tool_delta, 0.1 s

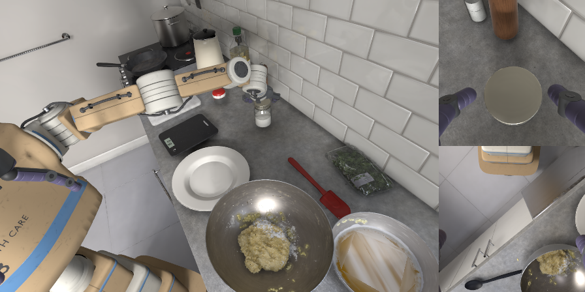R -323 281 160, 0 100 0, 33 0 94, 126, tips 0 -74 146, 0 74 147. L 69 531 742, 13 77 63, 98 0 -20, 71, tips 0 44 146, 0 -44 147. Camera 649, -12 70 70, 98 17 0

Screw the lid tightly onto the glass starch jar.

R500500500 L500500500500500500490t500495500i500505500
